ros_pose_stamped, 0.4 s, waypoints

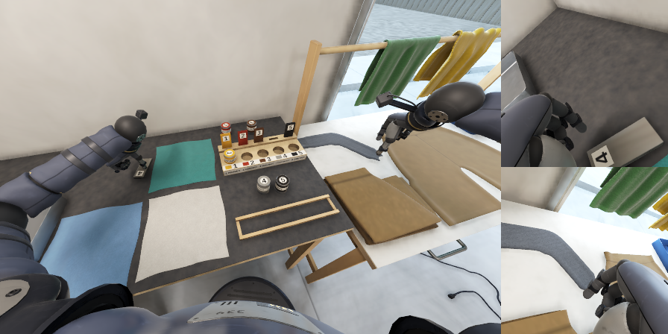R 560 -369 1033, 0 1 -100, 94 -35 0, 38, tips 15 10 124, 15 83 126, 6 44 74, -10 40 66, -22 39 60. L 494 479 913, 8 2 -100, 12 -99 -1, 36, tips 15 -12 125, 15 -82 126, 6 -44 74, -10 -40 66, -21 -39 60. Base. Head 5 50. Camera 127 7 1392, 64 6 -77, 9 -100 0
right_pose: {position: {x: 0.5599, y: -0.3695, z: 1.0331}, orientation: {x: -0.820, y: -0.572, z: -0.003, w: 0.003}}
right_gripper: {position: 0.0383}
right_thumb: {thumb_x: 0.0154, thumb_y: 0.0102, thumb_z: 0.1244}
right_index: {index_x: 0.0148, index_y: 0.0834, index_z: 0.1256}
right_middle: {middle_x: 0.0064, middle_y: 0.0436, middle_z: 0.0742}
right_ring: {ring_x: -0.0100, ring_y: 0.0399, ring_z: 0.0661}
right_little: {little_x: -0.0216, little_y: 0.0390, little_z: 0.0595}
left_pose: {position: {x: 0.4940, y: 0.4786, z: 0.9128}, orientation: {x: -0.998, y: -0.058, z: -0.039, w: 0.007}}
left_gripper: {position: 0.0359}
left_thumb: {thumb_x: 0.0151, thumb_y: -0.0118, thumb_z: 0.1246}
left_index: {index_x: 0.0151, index_y: -0.0816, index_z: 0.1259}
left_middle: {middle_x: 0.0065, middle_y: -0.0438, middle_z: 0.0743}
left_ring: {ring_x: -0.0097, ring_y: -0.0405, ring_z: 0.0658}
left_little: {little_x: -0.0212, little_y: -0.0391, little_z: 0.0598}
base: {forward: 0.0000, left: 0.0000, turn_left: 0.000}
head: {pan: 0.086, tilt: 0.871}

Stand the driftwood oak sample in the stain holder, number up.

right_pose: {position: {x: 0.5600, y: -0.3697, z: 1.0329}, orientation: {x: -0.820, y: -0.572, z: -0.003, w: 0.003}}
right_gripper: {position: 0.0382}
right_thumb: {thumb_x: 0.0154, thumb_y: 0.0104, thumb_z: 0.1244}
right_middle: {middle_x: 0.0064, middle_y: 0.0436, middle_z: 0.0743}
right_ring: {ring_x: -0.0100, ring_y: 0.0398, ring_z: 0.0662}
right_little: {little_x: -0.0216, little_y: 0.0391, little_z: 0.0596}
left_pose: {position: {x: 0.4893, y: 0.4786, z: 0.8731}, orientation: {x: -0.998, y: -0.062, z: 0.000, w: 0.010}}
left_gripper: {position: 0.0356}
left_thumb: {thumb_x: 0.0152, thumb_y: -0.0119, thumb_z: 0.1246}
left_index: {index_x: 0.0151, index_y: -0.0818, index_z: 0.1259}
left_middle: {middle_x: 0.0065, middle_y: -0.0438, middle_z: 0.0744}
left_ring: {ring_x: -0.0097, ring_y: -0.0405, ring_z: 0.0659}
left_little: {little_x: -0.0206, little_y: -0.0392, little_z: 0.0601}
head: {pan: 0.088, tilt: 0.872}
